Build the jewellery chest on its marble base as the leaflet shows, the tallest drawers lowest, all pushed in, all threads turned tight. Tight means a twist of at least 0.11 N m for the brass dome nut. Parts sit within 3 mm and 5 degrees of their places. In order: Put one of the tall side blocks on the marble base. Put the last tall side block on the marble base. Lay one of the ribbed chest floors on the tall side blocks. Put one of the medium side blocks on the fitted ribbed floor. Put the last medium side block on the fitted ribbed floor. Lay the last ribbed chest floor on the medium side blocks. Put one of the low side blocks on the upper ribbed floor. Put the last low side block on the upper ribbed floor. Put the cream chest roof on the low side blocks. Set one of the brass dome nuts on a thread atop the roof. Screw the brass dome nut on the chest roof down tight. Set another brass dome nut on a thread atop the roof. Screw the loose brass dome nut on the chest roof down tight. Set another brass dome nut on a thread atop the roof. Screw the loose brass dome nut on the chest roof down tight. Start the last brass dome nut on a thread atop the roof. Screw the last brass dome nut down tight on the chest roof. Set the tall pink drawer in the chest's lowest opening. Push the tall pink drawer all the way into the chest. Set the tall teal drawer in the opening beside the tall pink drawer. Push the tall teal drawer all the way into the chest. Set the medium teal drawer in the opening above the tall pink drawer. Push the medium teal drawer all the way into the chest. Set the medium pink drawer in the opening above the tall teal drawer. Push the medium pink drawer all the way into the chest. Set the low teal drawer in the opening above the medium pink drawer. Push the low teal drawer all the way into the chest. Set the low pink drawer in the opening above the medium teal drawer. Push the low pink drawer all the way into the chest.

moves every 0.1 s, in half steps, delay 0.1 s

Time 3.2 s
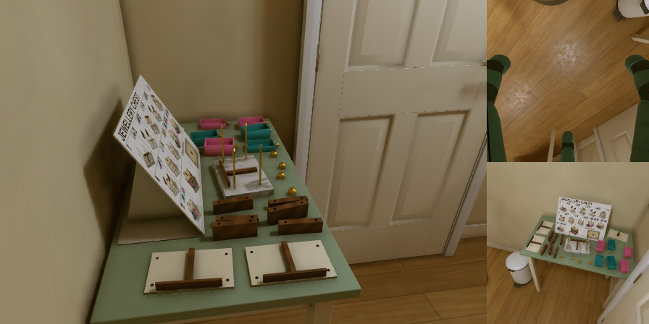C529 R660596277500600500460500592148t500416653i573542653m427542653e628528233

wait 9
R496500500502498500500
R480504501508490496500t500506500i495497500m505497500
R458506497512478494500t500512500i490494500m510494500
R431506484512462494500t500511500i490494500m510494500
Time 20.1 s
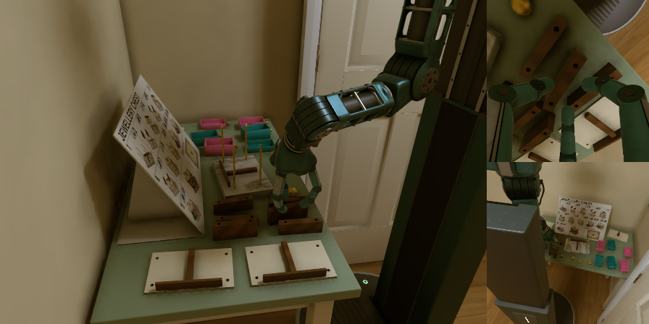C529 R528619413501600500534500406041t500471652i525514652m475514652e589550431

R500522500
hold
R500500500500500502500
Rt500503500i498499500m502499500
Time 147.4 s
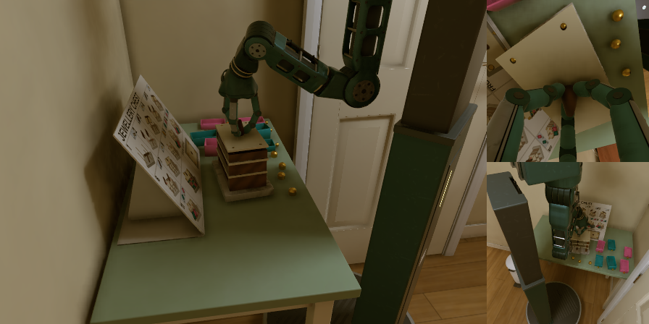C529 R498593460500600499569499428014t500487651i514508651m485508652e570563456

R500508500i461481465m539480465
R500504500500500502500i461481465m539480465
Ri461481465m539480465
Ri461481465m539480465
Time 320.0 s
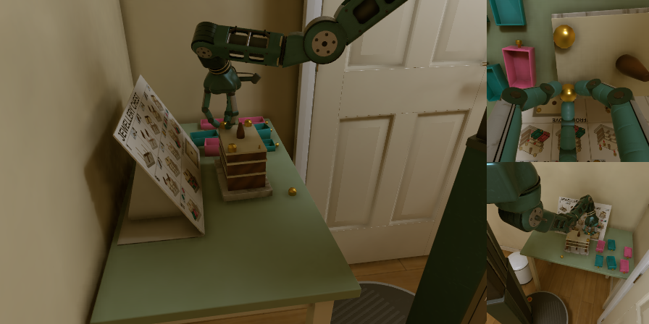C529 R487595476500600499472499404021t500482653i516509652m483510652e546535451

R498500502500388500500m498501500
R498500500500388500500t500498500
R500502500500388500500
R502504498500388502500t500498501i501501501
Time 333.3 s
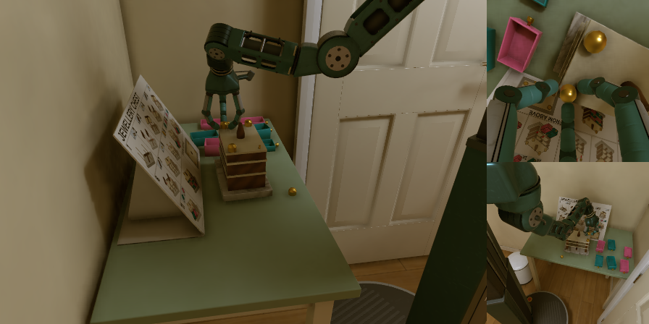C529 R487595476500600500507500400029t500477652i520512652m480512652e553543449

R500496500500474500500
R502498500500480500500
R500502500t500502500i498499500m502499500
Rt500505500i496498500m504498500
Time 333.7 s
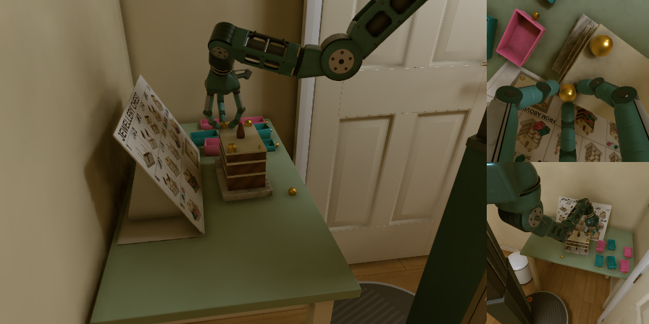C529 R487595476500600500520500402027t500478652i519511652m481511652e555544449

hold
Rt500505500i496498500m504498500
Rt500502500i496498500m504498500
Rt500499500i500500499m504498500
Rt500507497i491495496m508495496
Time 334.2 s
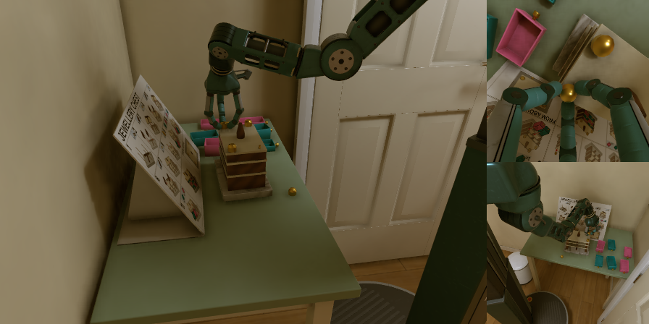C529 R487595476500600500520500402019t500483653i516509653m485509653e555544449

Rt500515493i483490490m516491490
Rt500515493i482490490m516491490
hold
R502498502500504500500
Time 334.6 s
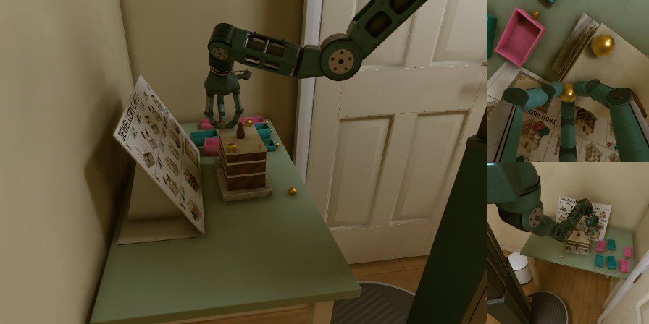C529 R487595476500600500520500402016t500484652i515508652m487508652e555544449

R502498502500522500500i484490491
R500498502500540500500
R500500502500548500500t500515492i482489489m518490489
R502500500500546500500t500517491i480488487m520488487
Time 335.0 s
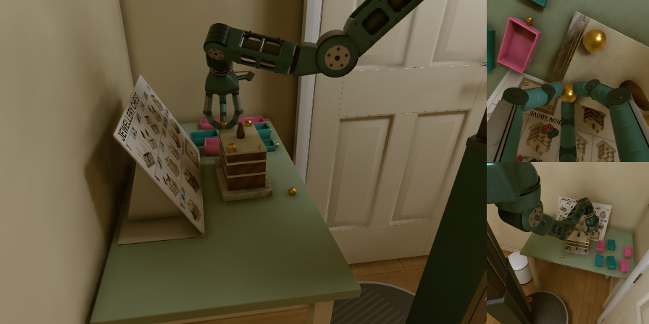C529 R487595476500600499501499400015t500485652i515508652m486508652e553543449

R502500498500530500500t500517490i477486485m522487485
hold
hold
Rt500513494i483490490m517490490
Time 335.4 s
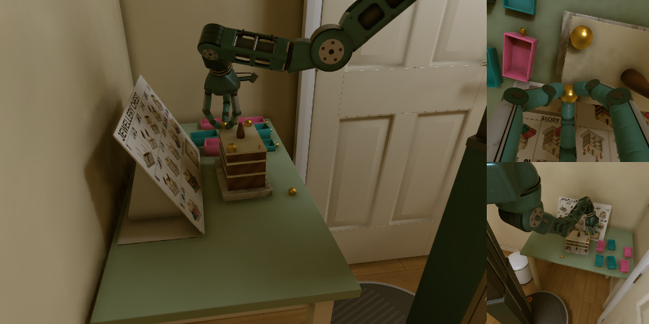C529 R487595476500600500484500401015t500486651i514508652m486508652e550539450

Rt500504498i494496497m506496497
Rt500499500i501500500m499500500
Rt500499500
Rt500499500i501501500m499501500
R500500500t500499500i502501500m498501500
Rt500497499i504502500m497502500
Rt500497499m497502500
hold
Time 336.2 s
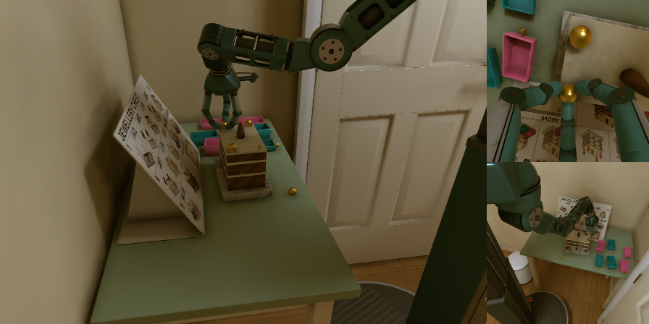C529 R487595476500600500483500401022t500481652i517510652m483510652e549539450

hold
R500496500t500497500i502501500m497501500
R500478500t500495501i504502500m496502500
R502454498i503502500
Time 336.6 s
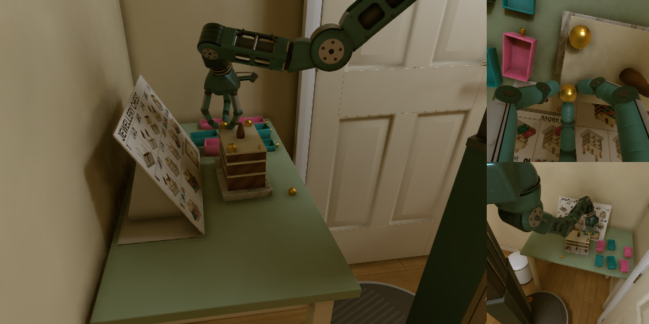C529 R487595476500600500483499401029t500478651i520512652m480511652e549539450

R508430494500494500500
R520420487500484500500
R541440473500468500500t500499500
R561470458500454498500
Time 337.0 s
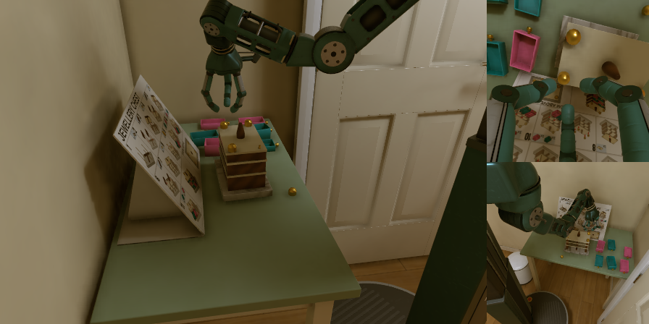C529 R490580474499600500491500400035t500475652i523513652m478513652e550540449

R574502450500448498500
R576524449500446498500
R576538447500446500500
R574542446498448500500
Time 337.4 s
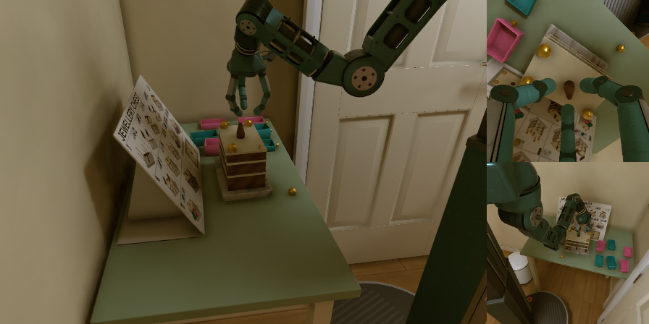C529 R505581464500600500529500404036t500474652i523513652m478513652e566552444

R574546444498448498500
R572550444500452498500
R570554446500456500500
R566560448498460500500
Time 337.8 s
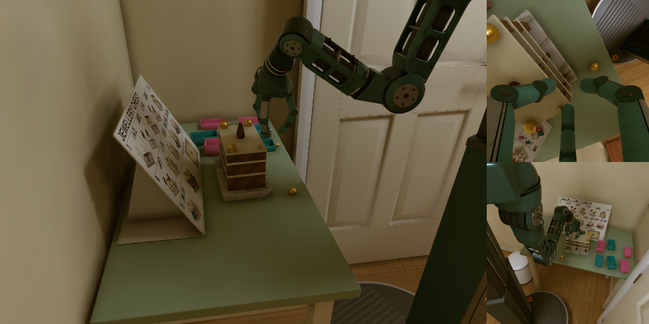C529 R520591452500600500562500421036t500474652i523513652m478513652e588561441

R556570454498468500500
R545580462498474500500
R531584475498482500500
R516580487500490500500
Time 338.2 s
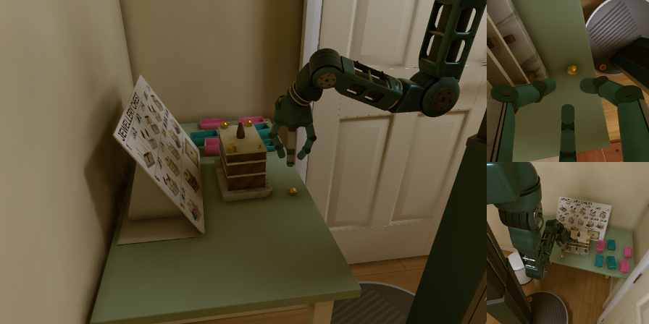C529 R532607443501600500578499438036t500474652i523513652m478513652e607563441

R506562496
R502542500
R500522502
hold
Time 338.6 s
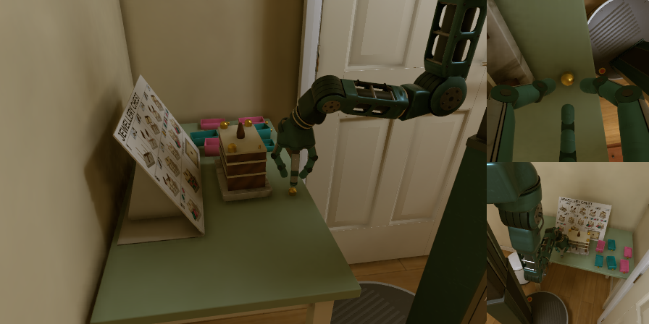C529 R533619442501600500580499440036t500474652i523513652m478513652e612563442

hold
hold
R500522500
R500542500
R500546500
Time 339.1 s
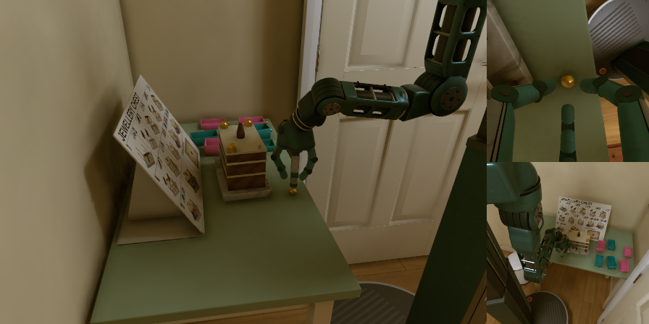C529 R533621442501600500580499440036t500474652i523513652m478513652e612563442

R498538500
R498524500
R500508500
hold
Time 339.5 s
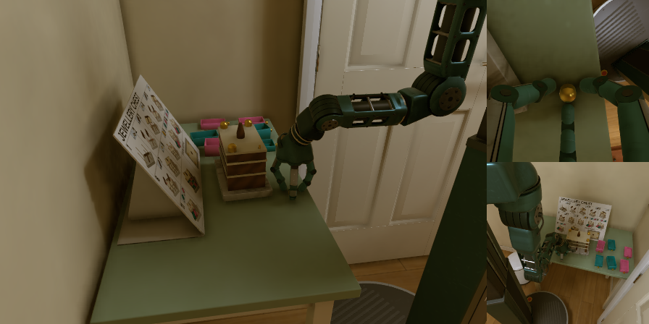C529 R533629442501600500580499440036t500474652i523513652m478513652e611563442

Rt500502500i498499500m502499500
Rt500504500i496498500m504498500
Rt500504500
Rt500504500i496498500m504498500
Rt500504500i496498500m504498500
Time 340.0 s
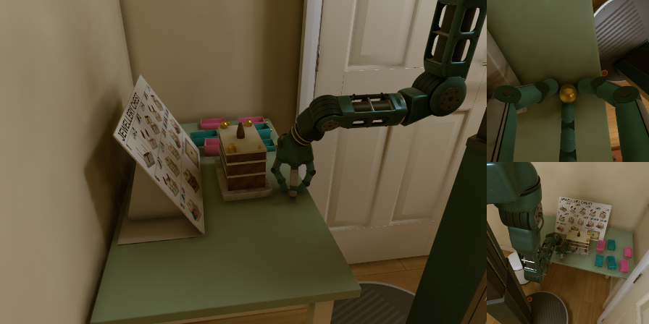C529 R533629442501600500580500440029t500477652i520512652m480511652e612563442

Rt500504500i496498500m504498500
Rt500504500i496498500m504498500
Rt500504500i496498500m504498500
Rt500499500i499500500m501500500
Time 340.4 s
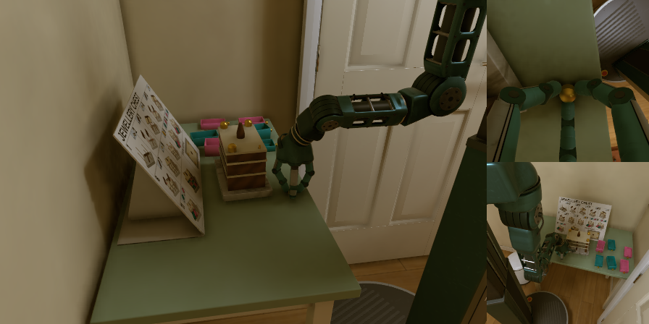C529 R533629442501600500580500440020t500482652i516509653m484509653e612563442

Rt500504498i494496497m506496497
Rt500509495i488493493m512493493
Rt500513493i484491490m516491490
R500498500t500512494i485491491m515491491
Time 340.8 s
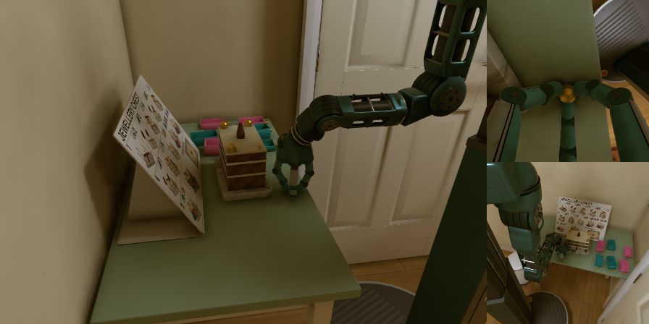C529 R533629442501600500580499440016t500483652i514508652m486508652e612563442

R500484500t500511495
R500468500i486492492
R500466500
R500472500
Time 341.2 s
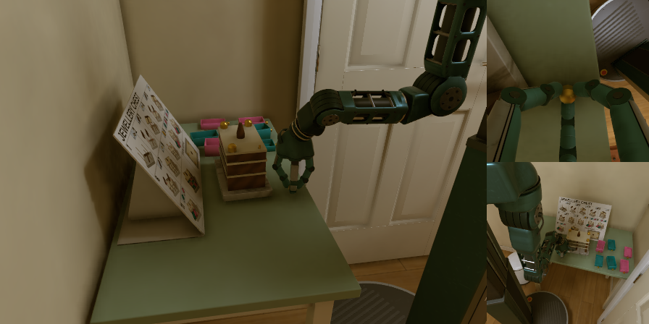C529 R533625442500600500580500440016t500484651i514508651m486508652e612563442

R500484500
hold
hold
R498476500500498500500
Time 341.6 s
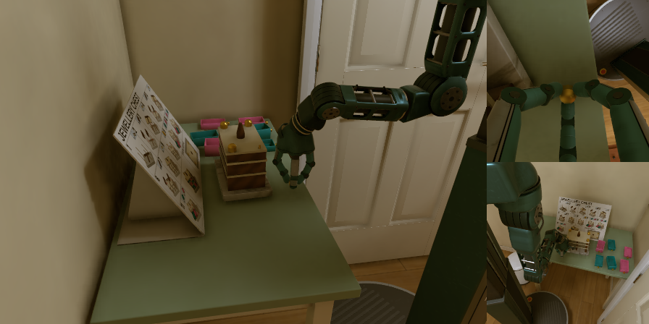C529 R533622442501600500580500440016t500484651i514508651m486508652e612563442

R496448500500496500500
R488422500500492500500
R480408499500488500500
R468402499500480500500
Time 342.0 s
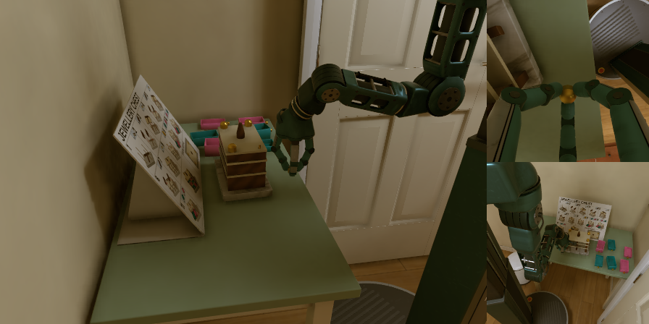C529 R531610442500600500582500443016t500484651i514508651m486508652e611563442

R458404501500474500500
R444412506500470500500
R434424510500468498500
R432458512500468498500
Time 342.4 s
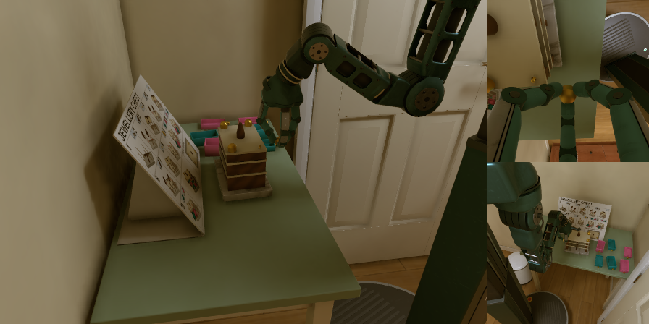C529 R521590442500600500592500460016t500484651i514508651m486508652e599563440

R440496512500472500500
R464522507498484500500
R486530502498494502500
R500522500500498502500
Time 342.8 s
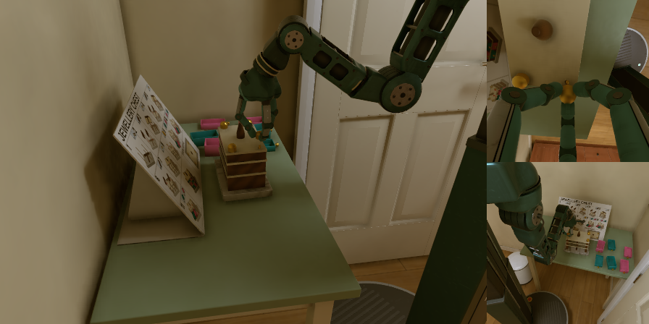C529 R511590444501600499597499476016t500484651i514508651m486508652e587561441

R502510500
hold
hold
hold
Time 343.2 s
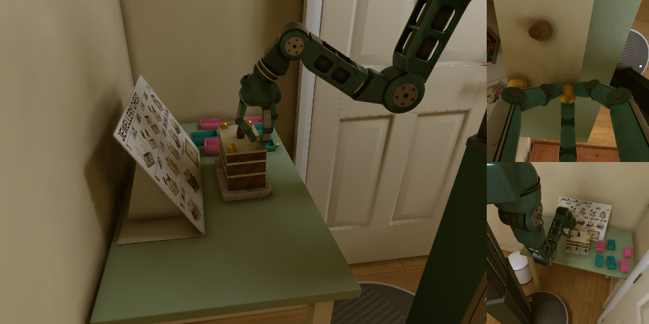C529 R511592444500600500597499477016t500484651i514508651m486508652e588561441

R500502500
R502504500
R502506500
R500506500
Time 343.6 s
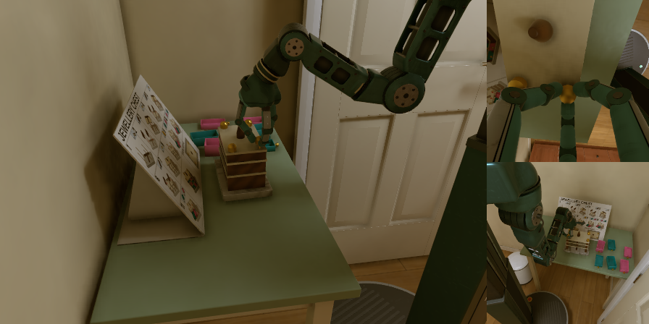C529 R511592444500600500597500477016t500484651i514508651m486508652e588561441

R500508500
R500510500
R500510500
R500508500
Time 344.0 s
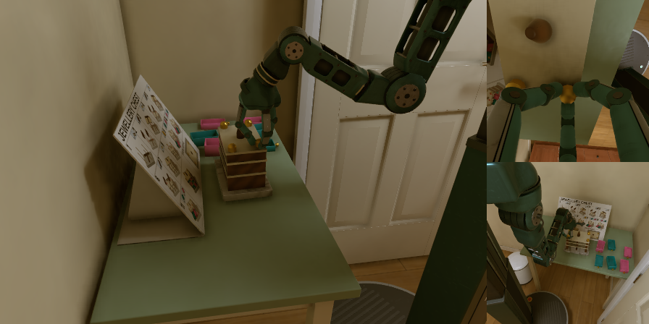C529 R511594444500600500597499477016t500484651i514508651m486508652e589561441

R500504500t500508496i489493494m513491493
Rt500510496i487492493m514491492
Rt500510495m515490491
Rm515490491
R500502500500508500500m515490491
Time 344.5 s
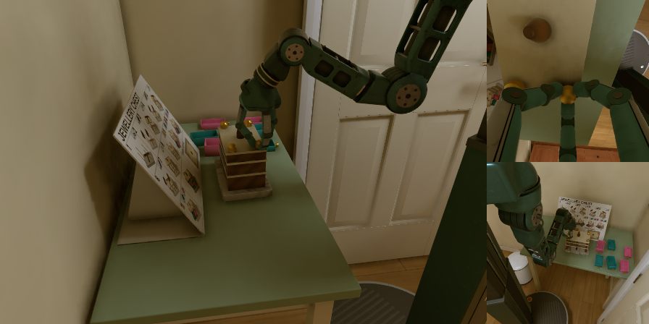C529 R511595444500600500597500477015t500484651i514508651m486508652e589561441

R498500502500546500500
R496496502500586500500
R496496502500604500500
R498496502500608500500
